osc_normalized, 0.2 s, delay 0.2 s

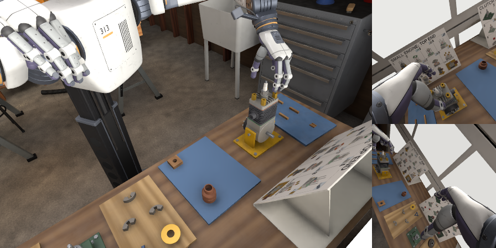R 292 -344 495, 0 0 -100, 100 0 0, 96, tips 15 -12 123, 21 106 124, 4 106 125, -13 107 122, -28 104 102. L 585 65 264, -12 -20 -97, -82 57 -1, 81, tips 15 1 124, 24 -93 126, 6 -96 125, -10 -40 66, -21 -39 60. Base. Camera 659 -577 668, -37 65 -67, 91 41 -10

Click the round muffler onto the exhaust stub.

[0.000, 0.000, 0.000, 0.000, 0.000, 0.000, -1.00, 0.000, 0.000, 0.000, 0.000, 0.000, 0.000, 0.000, 0.000, 0.000, 0.000, 0.000, 0.000, 0.000, 0.000, 0.000, -0.091, -0.252, -0.059, -0.194, 0.041, 0.220, -0.28, 0.000, 0.000, 0.000, 0.000, 0.001, 0.001, 0.000, 0.001, 0.000, 0.000, 0.000, 0.000, 0.000, 0.000, 0.000, 0.000, 0.000, 0.000]
